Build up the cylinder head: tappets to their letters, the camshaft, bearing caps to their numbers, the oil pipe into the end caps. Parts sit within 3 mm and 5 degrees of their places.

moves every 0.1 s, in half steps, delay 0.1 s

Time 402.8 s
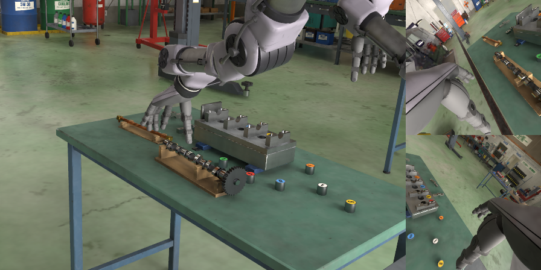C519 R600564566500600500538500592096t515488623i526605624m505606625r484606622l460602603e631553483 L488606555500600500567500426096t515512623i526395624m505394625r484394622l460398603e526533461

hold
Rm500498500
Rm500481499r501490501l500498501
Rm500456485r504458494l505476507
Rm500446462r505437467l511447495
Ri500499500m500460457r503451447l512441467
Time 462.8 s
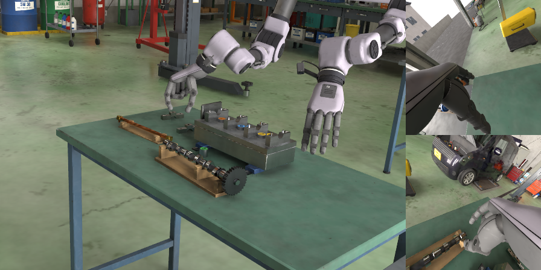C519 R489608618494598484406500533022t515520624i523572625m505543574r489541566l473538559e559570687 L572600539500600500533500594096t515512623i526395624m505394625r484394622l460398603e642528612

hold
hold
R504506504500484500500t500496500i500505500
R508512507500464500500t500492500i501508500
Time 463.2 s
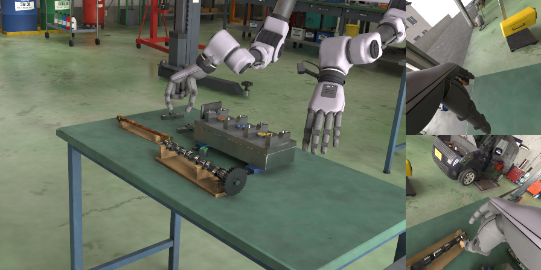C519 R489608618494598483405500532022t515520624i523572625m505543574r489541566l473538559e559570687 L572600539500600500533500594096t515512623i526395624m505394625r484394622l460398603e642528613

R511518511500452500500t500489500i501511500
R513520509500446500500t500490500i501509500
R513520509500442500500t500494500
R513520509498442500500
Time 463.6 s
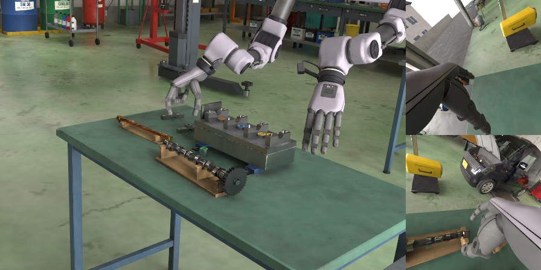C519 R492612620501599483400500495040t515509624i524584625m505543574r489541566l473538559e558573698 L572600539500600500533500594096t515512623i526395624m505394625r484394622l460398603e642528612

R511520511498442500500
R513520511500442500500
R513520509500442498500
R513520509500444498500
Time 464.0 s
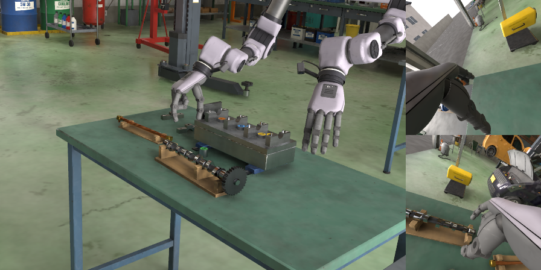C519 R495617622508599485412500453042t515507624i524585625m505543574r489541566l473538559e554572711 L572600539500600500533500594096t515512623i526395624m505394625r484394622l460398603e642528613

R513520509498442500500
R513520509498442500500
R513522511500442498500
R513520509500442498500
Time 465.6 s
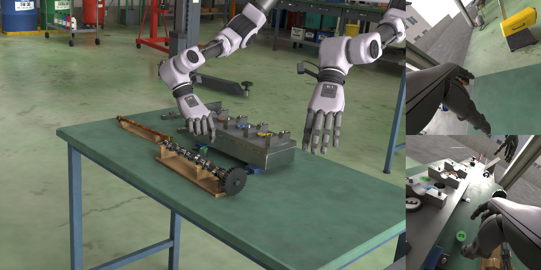C519 R507635631514598510562499421042t515507624i524585625m505543574r489541566l473538559e536561699 L572600539500600500533500594096t515512623i526395624m505394625r484394622l460398603e642528613

R506516506502470502500
R506516502502480500500
R504510500500490500500
R500504500
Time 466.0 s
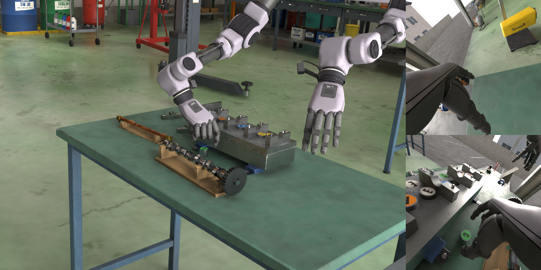C519 R509639632512598513576499435042t515507624i524585625m505543574r489541566l473538559e536559689 L572600539500600500533500594096t515512623i526395624m505394625r484394622l460398603e642528613

hold
hold
R500516502t501503500i500497500
R498532504t500507500i499493500
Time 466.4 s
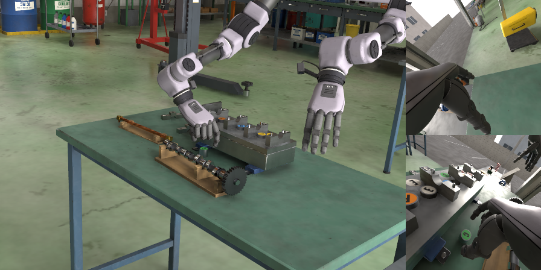C519 R509639632511599513577500436042t515507624i524585625m505543574r489541566l473538559e536559688 L572600539500600500533500594096t515512623i526395624m505394625r484394622l460398603e642528613

R498530502t500510500i499491500
R498520500t500511500i499490500
R498512500t500508500i499489500
Rt500507500i499489500
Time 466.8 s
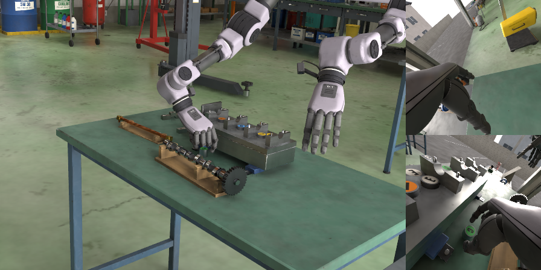C519 R509645632511598513577500436025t515519624i523574625m505543574r489541566l473538559e536556681 L572600539500600500533500594096t515512623i526395624m505394625r484394622l460398603e642528613

Rt500508500i499490500
Rt500509500i500496500
Rt500508500i500496500
Rt501501499i500496499
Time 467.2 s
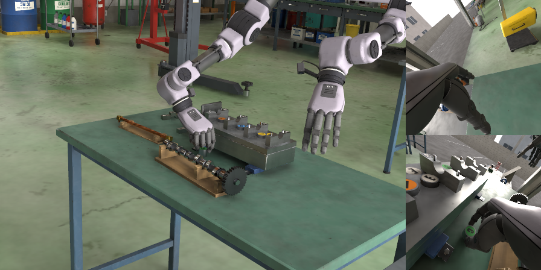C519 R508645632511599513577500436013t515526625i522565626m505543574r489541566l473538559e536555680 L572600539500600500533500594096t515512623i526395624m505394625r484394622l460398603e642528613

Rt501507497i499488496m500500497r500500498l500500498
Rt502514495i499482493r500500497
R502502502t502517495m500500497r500500497l500500497
Rt503518495i499484494m500500497r500500497
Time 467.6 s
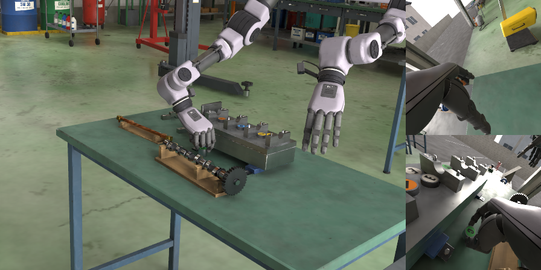C519 R509645632511599513577500436012t514526624i522563625m505543572r489541564l473538557e536555680 L572600539500600500533500594096t515512623i526395624m505394625r484394622l460398603e642528613

Rm500500497r500500497l500500498
Rt503517496m500500497r500500497l500500498
Rm500500497r500501497l500500498
hold
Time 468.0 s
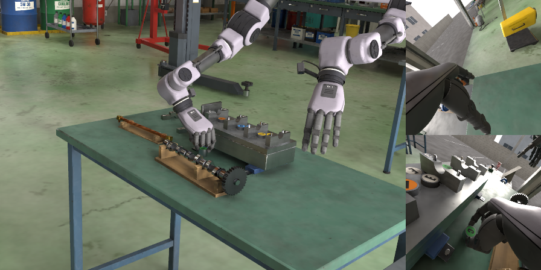C519 R509645633511599513577500436011t514527624i522563625m505543568r489541560l473538554e536556680 L572600539500600500533500594096t515512623i526395624m505394625r484394622l460398603e642528613

R500488500500504500500m500500497r500501497l500501498
R502468502500510500500
R506454504500514500500
R510442503500528500500t504517495m500501498r500501499l500501499
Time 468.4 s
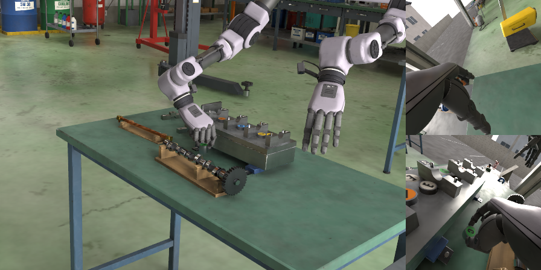C519 R509641633511599513574500432011t513527624i522563625m505543565r488542557l473539552e537559687 L572600539500600500533500594096t515512623i526395624m505394625r484394622l460398603e642528612

R516434503500544500500
R522432507500554500500
R524430506498556498500
R526430504498556498500
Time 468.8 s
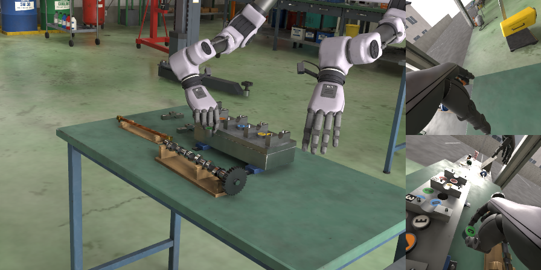C519 R513627634514599509547501412012t514527624i522563625m505544563r488543556l472539552e536563712 L572600539500600500533500594096t515512623i526395624m505394625r484394622l460398603e642528613

R526430504498558498500
R534444504498558498500
R546462505500558498500
R559486508500558500500
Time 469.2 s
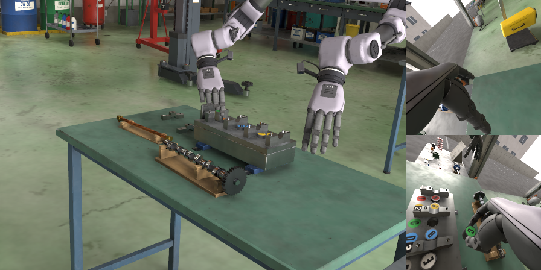C519 R520613634517599502506501400012t514527624i522563625m505544563r488543556l472539552e536559732 L572600539500600500533500594096t515512623i526395624m505394625r484394622l460398603e642528612

R567506510498558500500
R573516511498558500500
R571518511500556500500
R563522508502552500500
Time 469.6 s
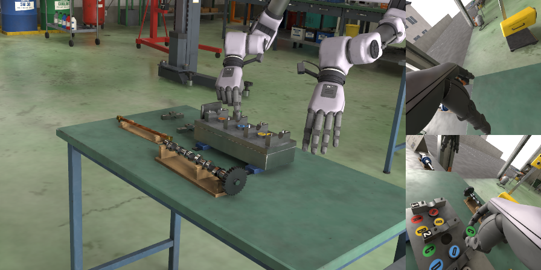C519 R535614636516598493464500407012t514527624i522563625m505544563r488543556l472539552e559569739 L572600539500600500533500594096t515512623i526395624m505394625r484394622l460398603e642528612

R549526507502544500500
R526532504500532500500
R510536501500520500500
R502528500500510500500t505517495m500501500l500501499
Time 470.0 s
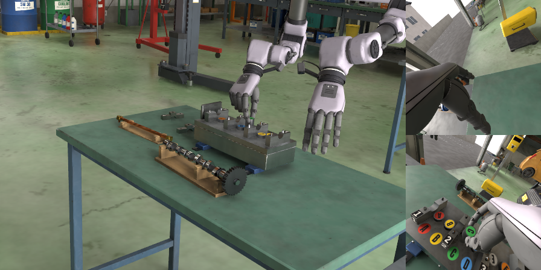C519 R543620637514598489438500422012t514527624i522563625m505544563r488543556l472539552e587574735 L572600539500600500533500594096t515512623i526395624m505394625r484394622l460398603e642528613

R500512498500504502500
hold
R500500500
hold
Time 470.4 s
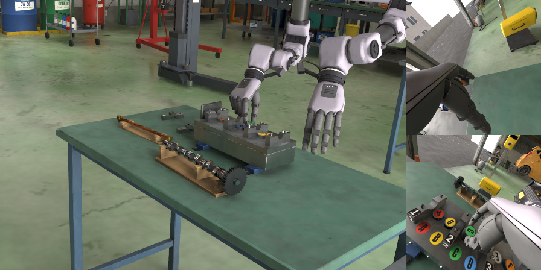C519 R543623637513599489436500423012t515526624i522563625m505545563r488543556l472540551e590575733 L572600539500600500533500594096t515512623i526395624m505394625r484394622l460398603e642528613

R500502500
R502502498
R502504498
R502508500
R500512500
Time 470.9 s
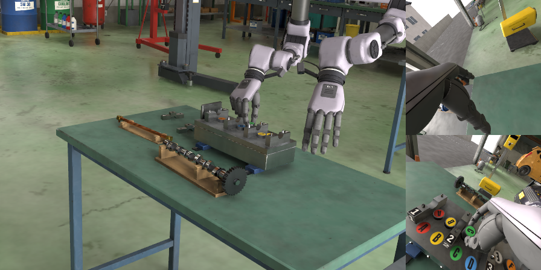C519 R544623637513599489436500423012t515526624i522563625m505545563r488543556l472540551e591575733 L572600539500600500533500594096t515512623i526395624m505394625r484394622l460398603e642528613

R500512500
R500510500
R500510500
R500512500
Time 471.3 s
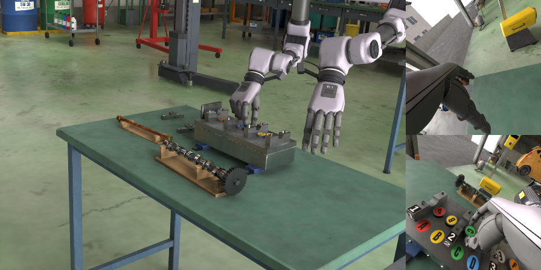C519 R544626637513599489436500423012t515526624i522563625m505545563r488543556l472540551e591575733 L572600539500600500533500594096t515512623i526395624m505394625r484394622l460398603e642528613

R500510500
R500508500
hold
R500500500
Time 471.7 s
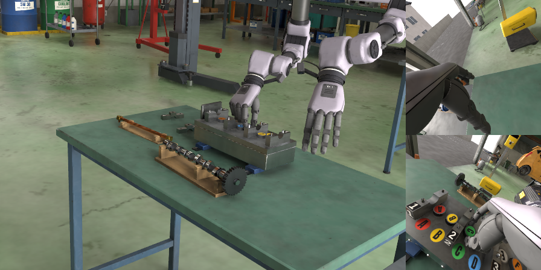C519 R544627637513599489436500423013t516526624i522563625m505545563r488543556l472540551e591575733 L572600539500600500533500594096t515512623i526395624m505394625r484394622l460398603e642528613

hold
Rt502517495i499484495
hold
hold
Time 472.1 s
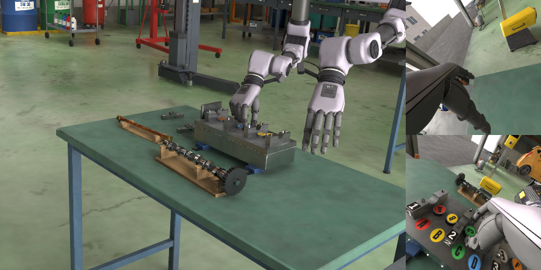C519 R544627637513599489436500423012t515527624i522563625m505545563r488543556l472540551e591575733 L572600539500600500533500594096t515512623i526395624m505394625r484394622l460398603e642528613

hold
Rt502513497i499487496
R500498500t501504499i500496499
Rt500499500i500501500
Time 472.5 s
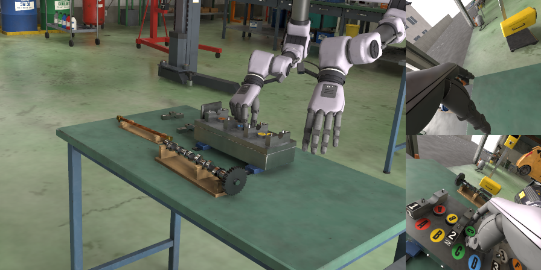C519 R544627637513599489436500423013t515527624i522563625m505545563r488543556l472540551e591575733 L572600539500600500533500594096t515512623i526395624m505394625r484394622l460398603e642528613

R500498500
R500498500t500499500
Ri500501500
Rt500497500i500503500
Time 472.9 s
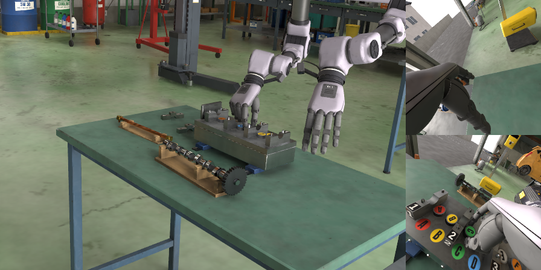C519 R544627637513599489436500423016t514524624i522565626m505545563r488543556l472540551e591575733 L572600539500600500533500594096t515512623i526395624m505394625r484394622l460398603e642528613

Rt501494500i501507500m500499503r500499503l500499502
Rt501495500m500500506r500499505l501498505
Rt500498500m500500506r500499505l501497506
R500486500m500500506r500499505l500498505
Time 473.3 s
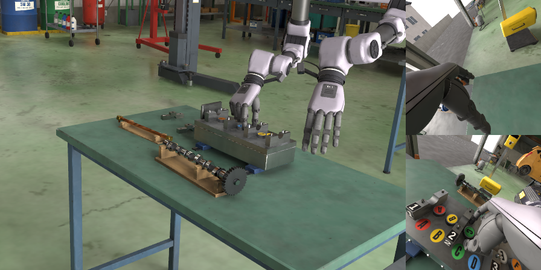C519 R544627637513599489436500423023t515520624i523572626m505545567r488542560l473539554e591575733 L572600539500600500533500594096t515512623i526395624m505394625r484394622l460398603e642528613

R500458500m500499505r500499505l500500504
R500440500m500499504r500499504
R500446500
R500464500
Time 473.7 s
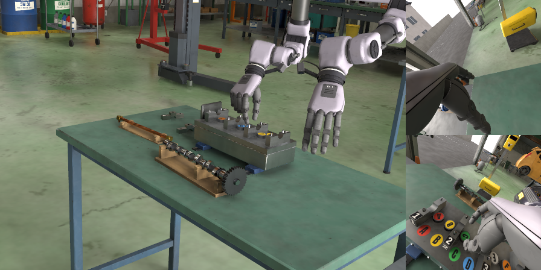C519 R544618637513599489436499423023t515520624i523572626m505544573r489540565l473538559e591575733 L572600539500600500533500594096t515512623i526395624m505394625r484394622l460398603e642528613

R500484500
hold
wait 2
Rt500498501i500505501m500500504
Rt500489502i501515502m500504520
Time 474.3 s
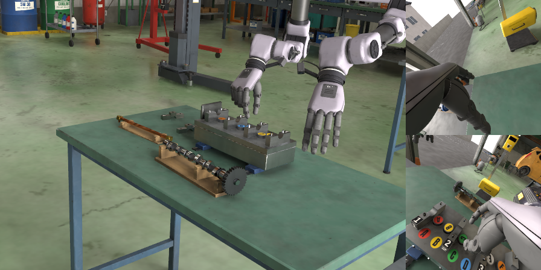C519 R544615637513599489436500423023t515520624i523572626m505544574r489540566l473538559e590575733 L572600539500600500533500594096t515512623i526395624m505394625r484394622l460398603e642528613

Rt500478501i502522501m500525542
Rt501474498i503526497m500549544
Rt500479497i502518497m500556527
Rm500533508
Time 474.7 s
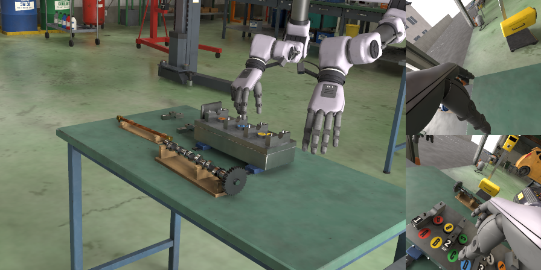C519 R544615637513599489436500423079t515495624i525600626m505579623r489540566l473538559e590575733 L572600539500600500533500594096t515512623i526395624m505394625r484394622l460398603e642528613

Rm500517500
hold
hold
R476500473496504498500t500506502i500499501m500498500
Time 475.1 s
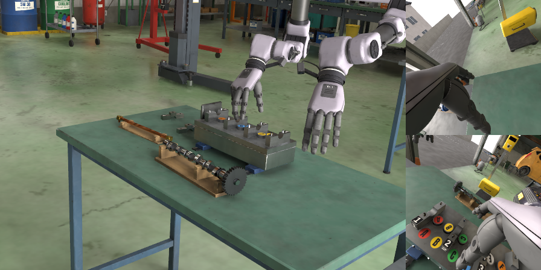C519 R544615637513599489436500423096t515487623i526605624m505605625r489540566l473538559e590575733 L572600539500600500533500594096t515512623i526395624m505394625r484394622l460398603e642528613

R450500445492508495500t500510502i500496501m500494500
R431504422490508493500t500512501i499493501m500491500
R426514417488510493500t500511500i499491500m500490500
R424526415486512493500t500509500i499490500m500490500
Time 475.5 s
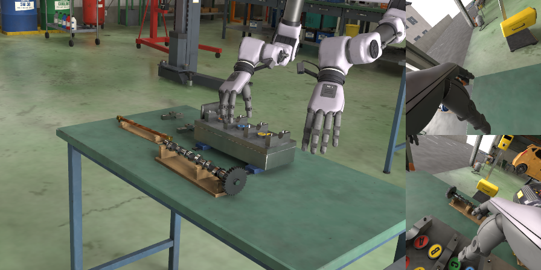C519 R532616624516597482432498427084t515499625i525599626m505598625r489540566l473538559e579576726 L572600539500600500533500594096t515512623i526395624m505394625r484394622l460398603e642528613

R424532415486512493500t500505500i499490500m500490500
R424536415486512493500t500505500i500495500m500495500
R426536415488512493500t500504500i500496500m500495500
R435534426488510495500t500499500i500501500m500499500
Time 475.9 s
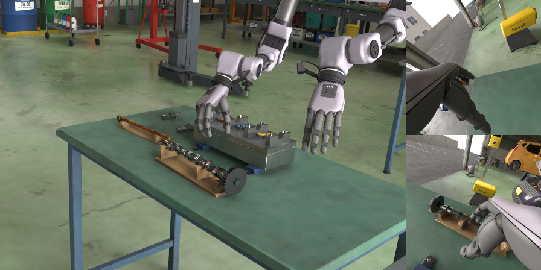C519 R516623605520593471425495433066t515507625i524588626m505588625r489540566l473538559e566576709 L572600539500600500533500594096t515512623i526395624m505394625r484394622l460398603e642528613

R446530437490508497500t500504500i500498500m500497500
R461528456494506498500t500500499i500499500m500499500
R476524473496504498500i500500499
R491516487t500507500i500496500m500495500r500500499l500500499
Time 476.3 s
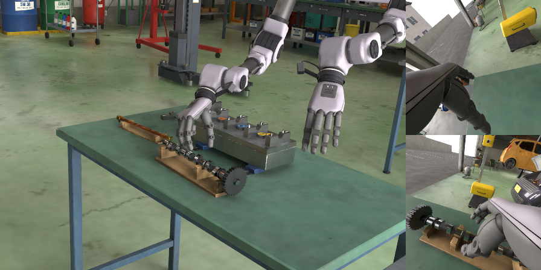C519 R505629593521591464422494438062t515509624i524587625m505585625r489540566l473538559e559572693 L572600539500600500533500594096t515512623i526395624m505394625r484394622l460398603e642528613

R500506496498502500500t500501500i500497500m500499500r500500501l500499500
R502500500r500500501
R500500502t500497500m500502500l500500501
R500502500t500502500i500498500m500498500
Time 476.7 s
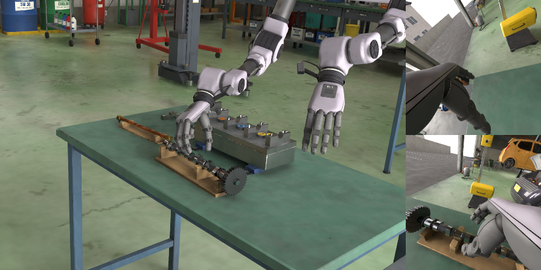C519 R504630592521590462421493439058t515510624i524584625m505584625r489540566l473537559e559571691 L572600539500600500533500594096t515512623i526395624m505394625r484394622l460398603e642528613

R500514500t500505500i500495500m500495500
R502528500t500505500m500495500
R502532500t500505500i500495500m500495500
R502532500t500504500i500495500m500495500
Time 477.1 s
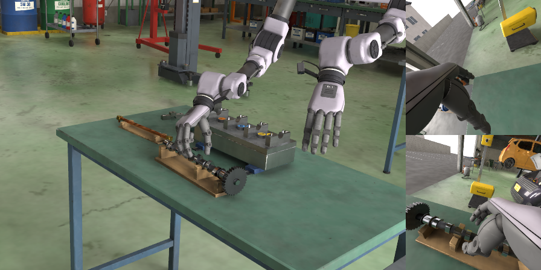C519 R504634592521590462421493439050t515514624i523580625m505579625r489540566l473538560e559571690 L572600539500600500533500594096t515512623i526395624m505394625r484394622l460398603e642528613

R500528500t500504500i500495500m500495500
R500520500t500504500i500495500m500495500
R500510500t500504500i500495500m500495500
R500506502t500504500i500495500m500495500
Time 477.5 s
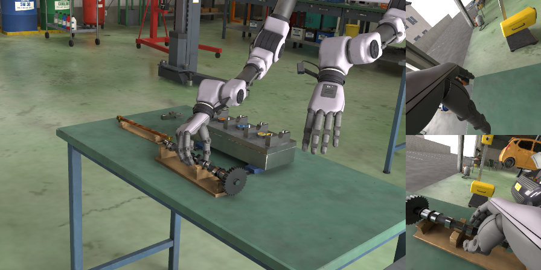C519 R504639592521590462421493439038t515519624i523573625m505573625r489540566l473538560e559570687 L572600539500600500533500594096t515512623i526395624m505394625r484394622l460398603e642528613

Rt500504500i500495500m500495500
Rt500504500i500495500m500495500
Rt500504500i500495500m500495500
R500502500t500504500i500495500m500495500
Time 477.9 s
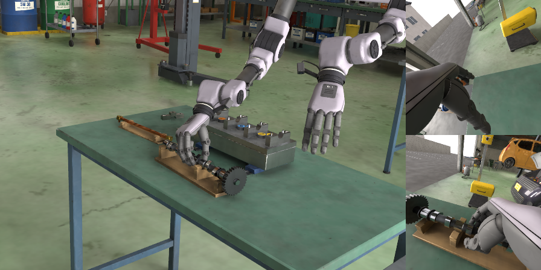C519 R504639592521590462421493439028t515524624i522568625m505566625r489540566l473538560e559570687 L572600539500600500533500594096t515512623i526395624m505394625r484394622l460398603e642528613

Rt500504500i500500499m500495500
Rt500504500i500501500m500495500
Rt500504500i500501500m500495500
Rt500499500m500494500
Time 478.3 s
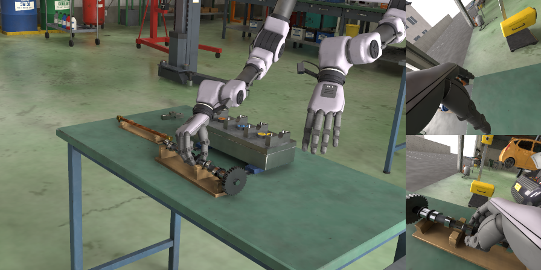C519 R504639592521590463421493439021t515528624i522568625m505560626r489540566l473538560e559570687 L572600539500600500533500594096t515512623i526395624m505394625r484394622l460398603e642528613

Rt500499500m500497500
R500502500500500500500t501513497i499493499m500495497r500500499l500500499
Rt502525492i499488497m500490494r500500497l500500497
Rt504532486i499484494m500485491
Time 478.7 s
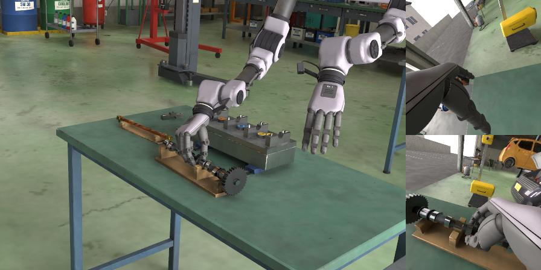C519 R504640592521590463421493439017t515530624i522566625m505557625r489540565l473538559e559570686 L572600539500600500533500594096t515512623i526395624m505394625r484394622l460398603e642528613

Rt504531487m500486492r500500497l500500497
R500498500t503524491i499487496m500488494r500500497l500500498
Rt503524491r500500497l500500498
R500492500t503522492m500490495r500500497l500500498
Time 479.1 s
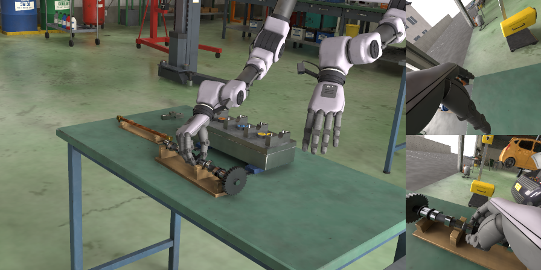C519 R504640592521590463421493439014t515532624i522566625m505556625r489541561l473538556e559570686 L572600539500600500533500594096t515512623i526395624m505394625r484394622l460398603e642528613

R500462502t502521493r500501497l500501498
R505428508t503523492m500489494l500501498
R526416532498498500500t503526490i499485495m500487493r500501498l500501498
R550414561496496498500t505531488i499484495m500486493r500501498
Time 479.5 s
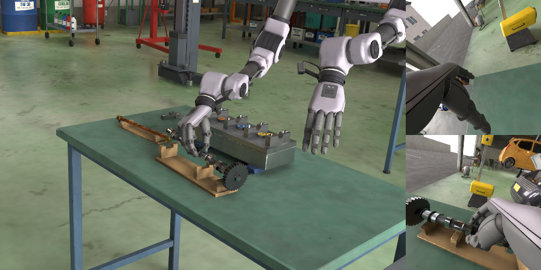C519 R506631594521591464421493439015t514530624i522565625m505556625r488542558l473539553e560572691 L572600539500600500533500594096t515512623i526395624m505394625r484394622l460398603e642528613

R568428584496496496500t505532486m500486492l500501499
R572438586494496496500r500501499l500501499
R574442585494494496500
R574444583494494494500
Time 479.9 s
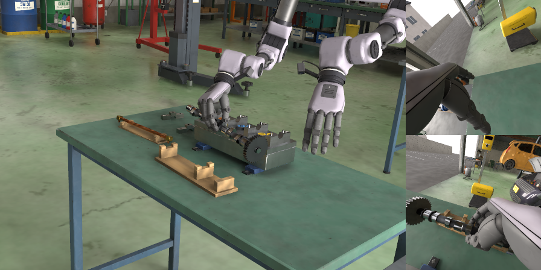C519 R521618612522590463423493437015t514530624i522565625m505555625r488543556l472540551e567576715 L572600539500600500533500594096t515512623i526395624m505394625r484394622l460398603e642528612

R572448586
R572458584494494494500
R563486572
R550512557496496496500
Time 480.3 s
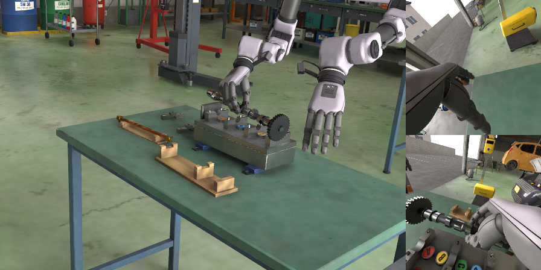C519 R537610631524590463425493435015t515530624i522565625m505555625r488543556l472540550e576573738 L572600539500600500533500594096t515512623i526395624m505394625r484394622l460398603e642528612

R530526534496496496500i499484494m500488493
R515530517
R504518506
hold
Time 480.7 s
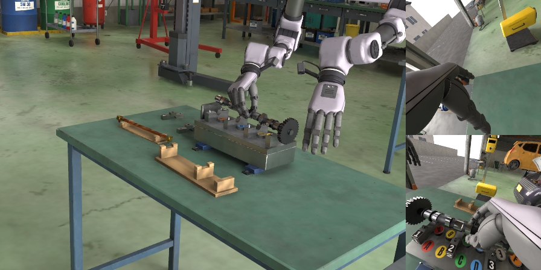C519 R544617638526589463426493433015t515530624i522565625m505555625r488543556l472540550e584570746 L572600539500600500533500594096t515512623i526395624m505394625r484394622l460398603e642528613

R498494498
R498494500496500496500
R498494500
hold
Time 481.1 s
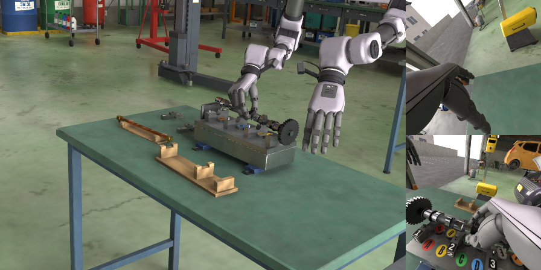C519 R544617638526589462426493433015t515530624i522565625m505555625r488543556l472540550e584570746 L572600539500600500533500594096t515512623i526395624m505394625r484394622l460398603e642528613

hold
hold
R498492498
R496492496
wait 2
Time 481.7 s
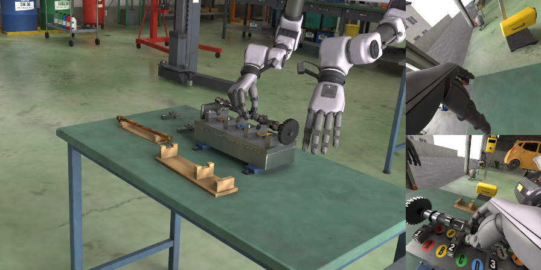C519 R544617638526588462426493433015t515530624i522565625m505555625r488543556l472540550e584570746 L572600539500600500533500594096t515512623i526395624m505394625r484394622l460398603e642528613

Rt505533486m500489494
hold
R498494500494500500500
R498498502490498503500
R500502504488494503500
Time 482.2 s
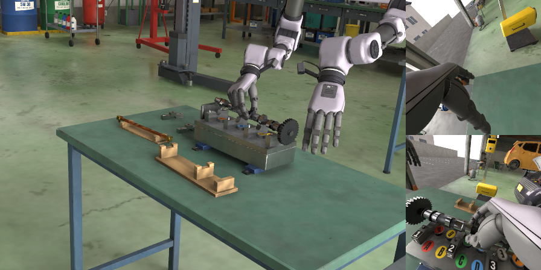C519 R543617637526588461426492433015t515530624i522565625m505555625r488543556l472540550e584570746 L572600539500600500533500594096t515512623i526395624m505394625r484394622l460398603e642528613

R498502504488494503500
R498500502488496503500
R498498500490496503500
R498496500
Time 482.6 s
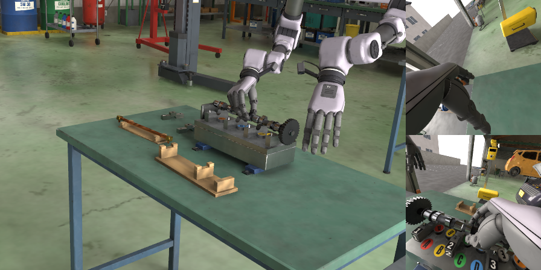C519 R543618638524586456429485431015t515530624i522565625m505555625r488543556l472540550e584569749 L572600539500600500533500594096t515512623i526395624m505394625r484394622l460398603e642528613

R498496500496500498500
hold
hold
hold
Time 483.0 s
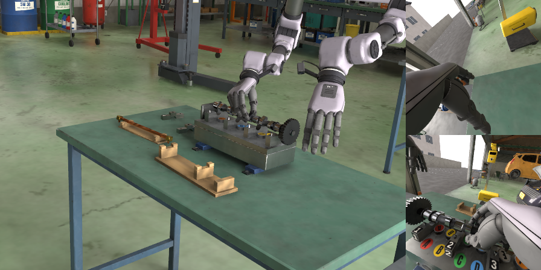C519 R543619638524586454430483431015t515530624i522565625m505555625r488543556l472540550e584569749 L572600539500600500533500594096t515512623i526395624m505394625r484394622l460398603e642528613

hold
R498494498
R498498498
R498502500
R498504500
R498504500
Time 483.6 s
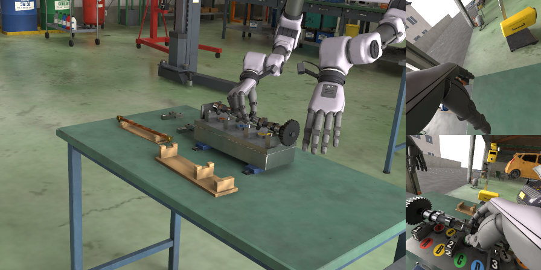C519 R543620638524586454430483431015t515530624i522565625m505555625r488543556l472540550e584569749 L572600539500600500533500594096t515512623i526395624m505394625r484394622l460398603e642528613

R498504498
R498506500t505533485m500490495
R498504500
R498504500
